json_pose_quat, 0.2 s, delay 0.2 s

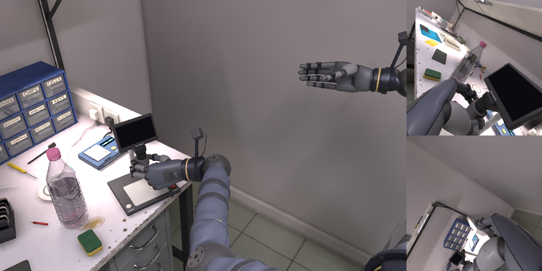R 451 -323 363, 58 81 1, 79 -57 -23, 96, tips 15 -12 123, 21 106 124, 4 106 125, -13 107 122, -28 104 102. L 738 26 125, 95 -11 -28, -12 -99 0, 31, tips 16 -24 124, 24 -70 125, 8 -70 125, -10 -43 56, -22 -42 51. Camera 107 451 755, 55 -59 -59, -73 -68 0
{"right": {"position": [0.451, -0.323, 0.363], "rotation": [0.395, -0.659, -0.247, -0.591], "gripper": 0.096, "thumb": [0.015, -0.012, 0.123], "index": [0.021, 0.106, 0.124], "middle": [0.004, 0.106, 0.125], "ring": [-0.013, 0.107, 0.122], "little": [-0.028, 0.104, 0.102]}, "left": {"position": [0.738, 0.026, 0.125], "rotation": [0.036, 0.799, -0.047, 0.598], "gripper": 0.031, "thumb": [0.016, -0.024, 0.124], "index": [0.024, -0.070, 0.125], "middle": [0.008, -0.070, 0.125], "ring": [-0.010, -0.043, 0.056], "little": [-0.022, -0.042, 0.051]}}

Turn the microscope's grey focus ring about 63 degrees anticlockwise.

{"left": {"position": [0.738, 0.026, 0.124], "rotation": [0.036, 0.802, -0.045, 0.594], "gripper": 0.017, "thumb": [0.016, -0.029, 0.123], "index": [0.024, -0.067, 0.124], "middle": [0.008, -0.068, 0.124], "ring": [-0.010, -0.043, 0.055], "little": [-0.021, -0.041, 0.051]}}
